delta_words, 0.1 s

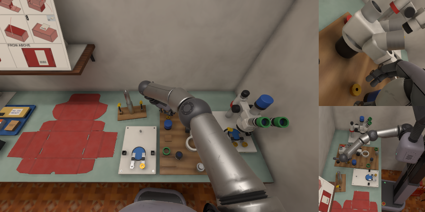R 36 618 406, 0 100 0, 96 0 -27, 37, tips 13 15 104, 20 64 105, 6 64 105, -9 34 55. Base. Camera 683, 0 81 59, 100 0 0

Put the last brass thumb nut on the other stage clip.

R right 5 down 9 near 2 tipaway 0 open 1t500500500i500500499m500500500r500500500
